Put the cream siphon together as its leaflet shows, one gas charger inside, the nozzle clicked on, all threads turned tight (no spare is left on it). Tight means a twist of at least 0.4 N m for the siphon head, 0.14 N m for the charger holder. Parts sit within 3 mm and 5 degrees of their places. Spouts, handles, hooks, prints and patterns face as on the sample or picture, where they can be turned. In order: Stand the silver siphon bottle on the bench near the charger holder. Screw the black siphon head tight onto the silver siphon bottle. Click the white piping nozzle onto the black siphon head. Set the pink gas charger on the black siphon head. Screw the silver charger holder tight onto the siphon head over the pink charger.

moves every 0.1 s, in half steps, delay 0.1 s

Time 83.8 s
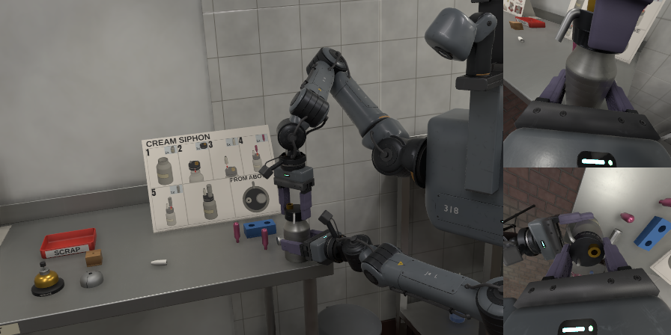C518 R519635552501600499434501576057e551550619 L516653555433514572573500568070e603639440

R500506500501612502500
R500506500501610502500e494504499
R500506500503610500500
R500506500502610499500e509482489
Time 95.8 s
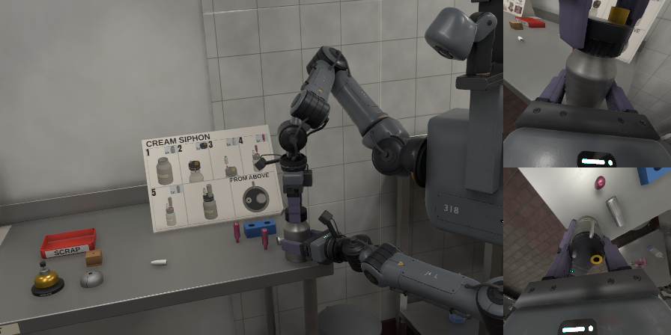C518 R519636552500600500524500597057e551549618 L516653555433514573573500568070e603638440

R500500500500608500500
R500500500500608500500
R500500500500610500500
R500500500500610500500e497504500
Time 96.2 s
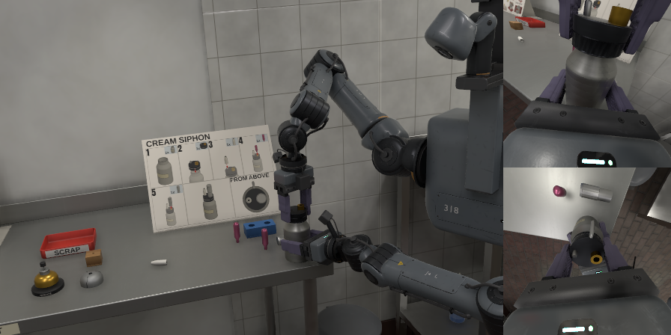C518 R519636552500600500588500548057e549551619 L516653555433514573573500568070e603638440

R500500500500610500500e511484492
R500500500500610500500e515480489
R500500500500608500500
R500500500500610500500
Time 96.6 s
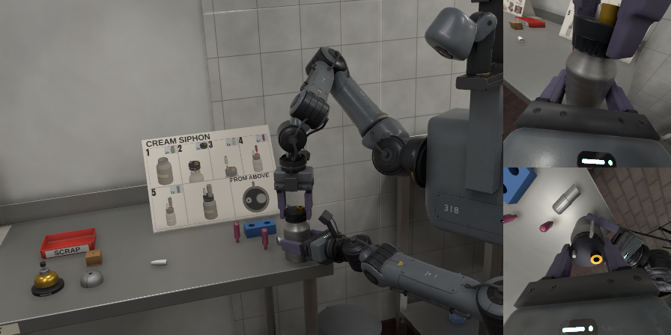C518 R519636552500600500594500466057e550549618 L516653555433514573573500568070e603638440

R500500500500610500500
R500500500500604500500
R500500500500578500500
R498500501500550500500e500498497
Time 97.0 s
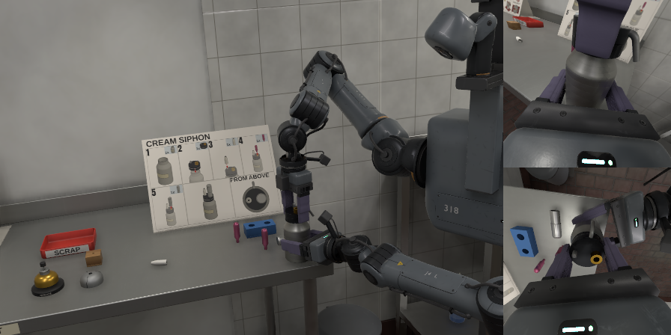C518 R519636552501600500544500410058e549552619 L516653555434514574575500567070e603638440

R498500501500528500500
hold
hold
hold
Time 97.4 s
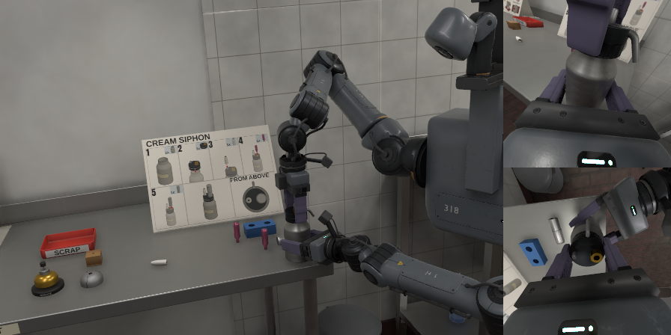C518 R519636552500600500529500404057e549552619 L516653555434514574574500567070e603638440

hold
R500500500502512499500
R500500500500520500500
R501500502500524500500e487520507
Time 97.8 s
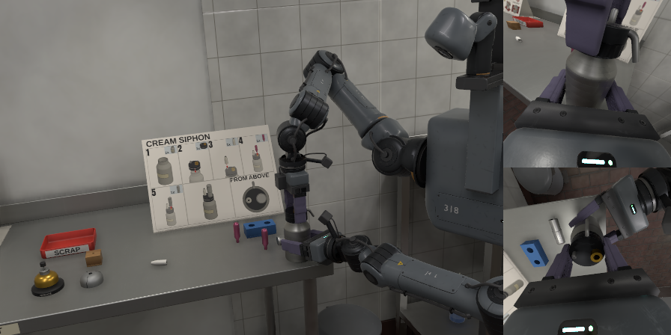C518 R519636552501600500526500403057e549552619 L516653555434514574575500566070e603638440

R501500502500524500500e477532512
hold
R499500498500512500500
hold
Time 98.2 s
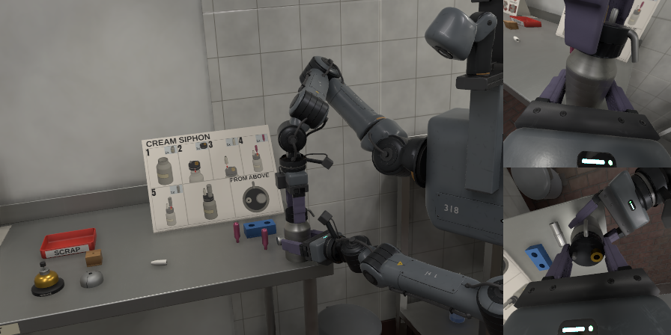C518 R519636552501600500518500402057e546556621 L516653555435514575576500565070e603638440

hold
hold
R500500500500508500517
hold
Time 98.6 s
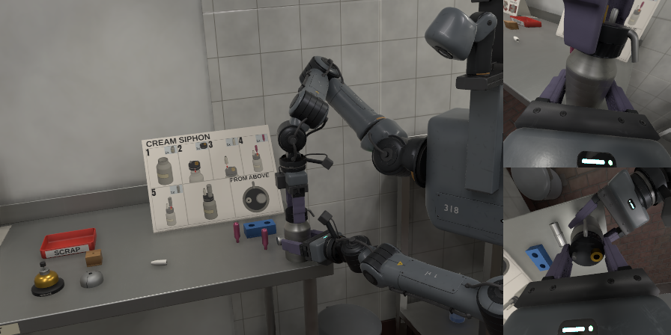C518 R519636552500600500517500401057e546556621 L516653555435514575575500566070e603638440

hold
hold
hold
hold
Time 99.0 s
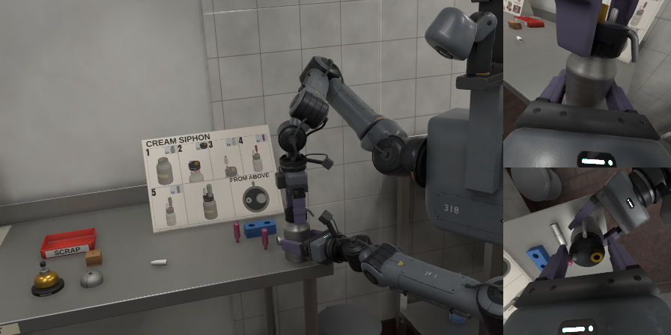C518 R519636552501600500515500401074e546556621 L516653555433514573573500568070e603638440

R496484498500500500500e512486496
R494454499500496500500e536460489
R480444500500478500497e538452480
R456456500500448500500e516462474
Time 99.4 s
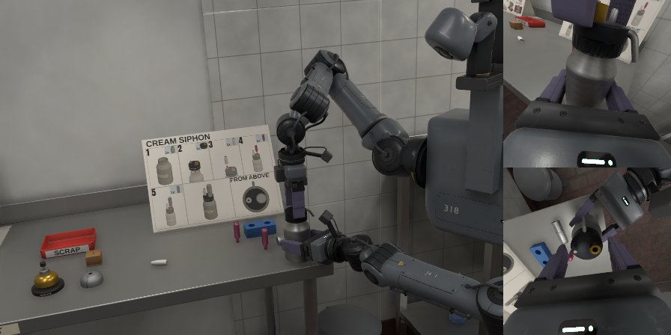C518 R518630552500600501518500402074e549552619 L516653555433514572573500568070e603638440

R440474499500426500500e499472468
R436486500500418500500e493476466
R432494502500416500487e489478464
R428498503498414501500e484480460
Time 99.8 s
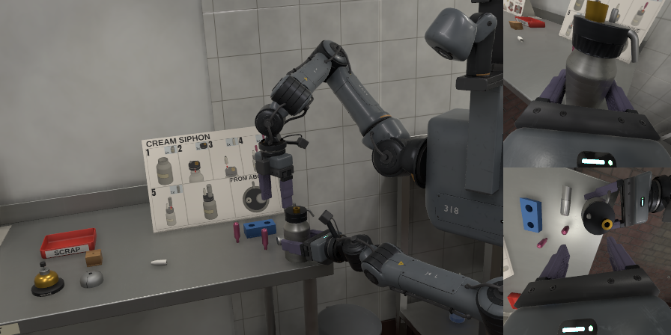C518 R505625552501600501567500426064e550544612 L516653555433514573573500568070e603639440

R422504502498414501492e475488459
R417510501500412500500e460502462
R412516502501410502493e450510462
R407522501498410501500e448514459
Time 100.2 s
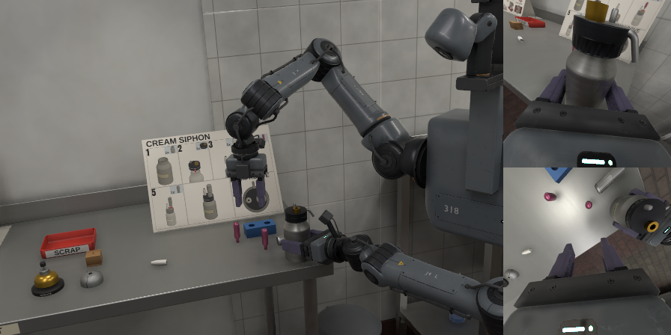C518 R487626553501600500599499484044e544542603 L516653555433514572573500568070e603639440

R404530500498408501494e444522454
R400536501500406503500e443524445
R397540500500406503500e442528441
R397544500498406501500e440536437
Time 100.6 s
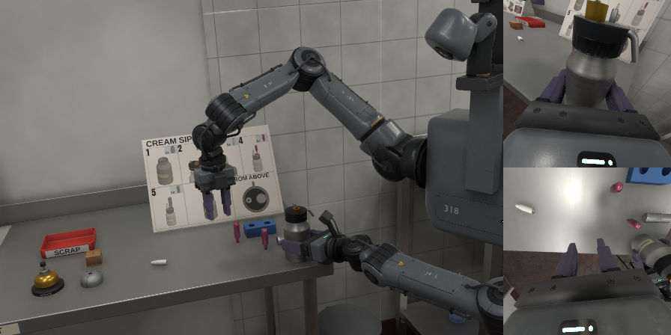C518 R465633553501600500585499553037e532546592 L516653555433514572573500568070e603639440

R396550503500406500500e445538427
R396554503500406503500
R397560500500414503500
R397564500498428501500
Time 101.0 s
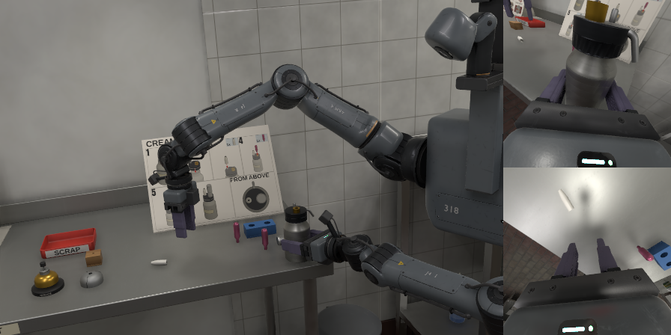C518 R443645554501600500530499595037e519555576 L516653555433514573573500568070e603638440

R410558501498448501500
R431546500500470503500
R457528502500488503500
R481512501
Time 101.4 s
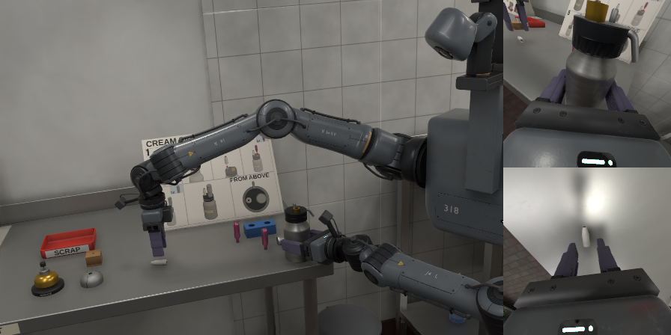C518 R425656554501600501496499600037e508572561 L516653555433514573573500568070e603638440

hold
R499500498500500500500
hold
hold
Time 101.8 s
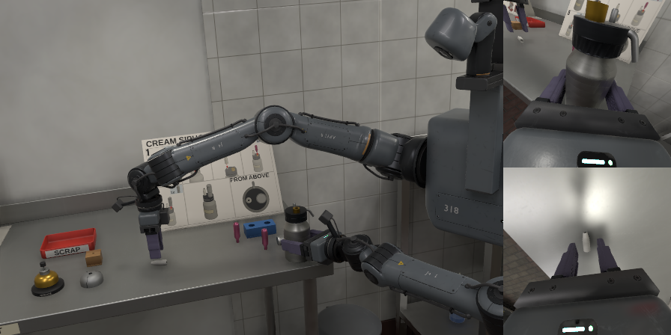C518 R424657554500600500496500600037e507575560 L516653555433514573573500568070e603638440

hold
R499516498498510501500
R498532497498518501500
R500536497500514500500
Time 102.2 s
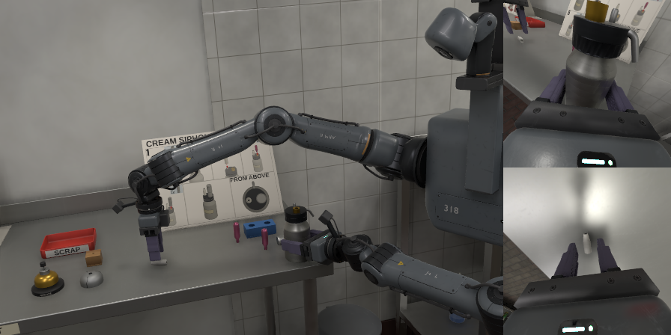C518 R424659554500600500501500600037e507576561 L516653555433514573573500568070e603638440

R499530498500506500463
R499516498
hold
hold
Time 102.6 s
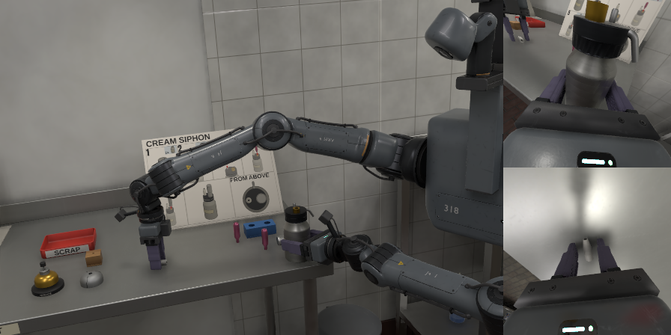C518 R424665554500600500505500600033e506580561 L516653555433514573573500568070e603638440

R498500501
hold
hold
R500500500
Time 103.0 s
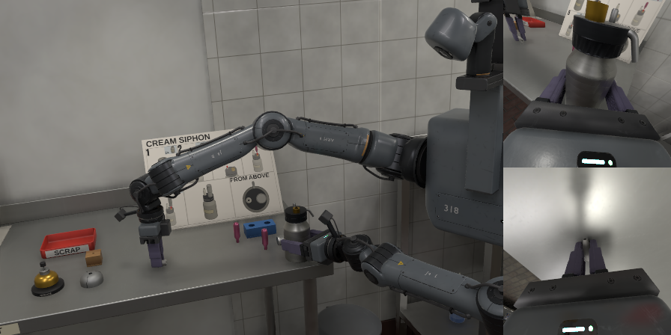C518 R424665554500600500505500600014e506579561 L516653555433514573573500568070e603638440

hold
hold
R510472500496492498500
R523446501488482494500
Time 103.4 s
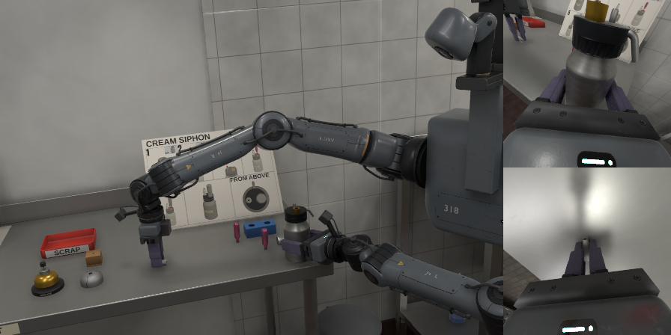C518 R424664554500600499504501600014e506579561 L516653555433514573573500568070e603638440

R541438502473464490500
R560442501462448488500
R568446502456440490500
R573450502450440492500
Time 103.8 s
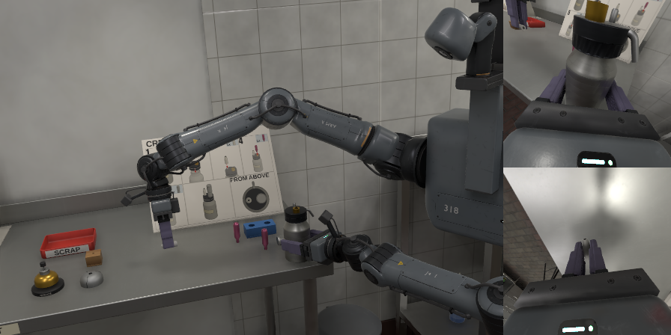C518 R435651554510597479474523594014e511568572 L516653555433514572573500568070e603638440

R577452501448442496500
R581452503445442503500
R587454504441446508500
R591456506441450511500
